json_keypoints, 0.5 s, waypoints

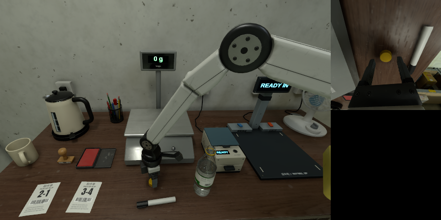R 580 169 35, 0 0 -100, -86 50 0, 50. Camera 311 414 551, 56 -65 -52, -75 -67 2
{"arm": {"points": [580.1, 169.5, 155.2, 609.8, 151.8, 35.1, 549.3, 187.1, 35.3]}}

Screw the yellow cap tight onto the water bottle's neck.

{"arm": {"points": [580.1, 169.7, 133.9, 592.6, 162.2, 13.9, 566.6, 177.2, 14.0]}}
